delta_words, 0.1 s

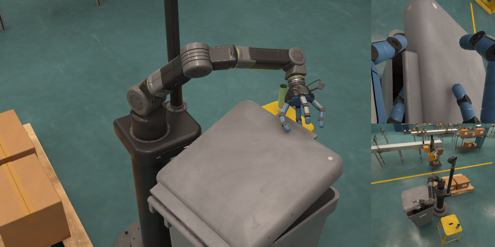R 367 1145 1412, 8 53 -84, -100 5 -6, 97, tips 0 -57 147, 57 0 147, 0 57 147, -59 -1 146. Camera 2183, -2 62 78, 100 4 0

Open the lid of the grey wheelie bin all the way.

R left 26 up 68 near 22 tipaway 6 cw 3 tipright 6 open 1t500500500i500500500m500500500r507503501
